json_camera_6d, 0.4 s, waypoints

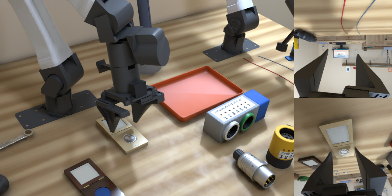R -53 55 910, 14 92 36, 79 -32 52, 60. L 453 -79 1050, 38 89 -27, 92 -31 25, 75. Camera 1487, 8 -80 -60
{"right": {"position": [-0.053, 0.055, 0.910], "rotation": [-0.592, -0.212, 0.778, 0.795, -0.317, 0.518], "gripper": 0.060}, "left": {"position": [0.453, -0.079, 1.050], "rotation": [-0.136, 0.344, 0.929, 0.917, -0.312, 0.250], "gripper": 0.075}}

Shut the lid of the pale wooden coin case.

{"right": {"position": [-0.093, 0.024, 0.953], "rotation": [-0.596, -0.231, 0.769, 0.796, -0.298, 0.527], "gripper": 0.072}, "left": {"position": [0.453, -0.079, 1.050], "rotation": [-0.136, 0.344, 0.929, 0.917, -0.312, 0.250], "gripper": 0.075}}
